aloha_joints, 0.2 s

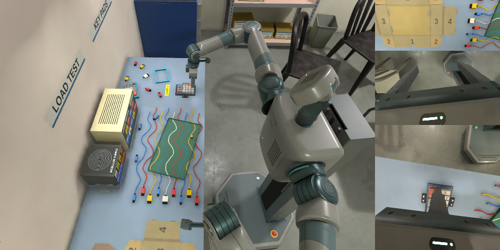R joints 68 97 -77 113 -92 80 25, 384 -604 39, 1 -1 -100, 15 99 -1, 0. L joints 115 64 -85 125 -65 106 -115, 427 340 272, 0 0 -100, 0 -100 0, 128. Torso joints 698. Base. Camera 512 476 1119, -5 -58 -81, -100 10 -1
[1.999, 1.122, -1.481, 2.180, -1.133, 1.846, -2.013, 1.00, 1.179, 1.691, -1.338, 1.970, -1.600, 1.401, 0.435, 0.00, 0.698, 0.000, 0.000, 0.000]

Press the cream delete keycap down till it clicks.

[2.004, 1.114, -1.479, 2.172, -1.128, 1.851, -2.011, 1.00, 1.176, 1.687, -1.337, 1.967, -1.590, 1.406, 0.430, 0.00, 0.696, 0.000, 0.000, 0.000]
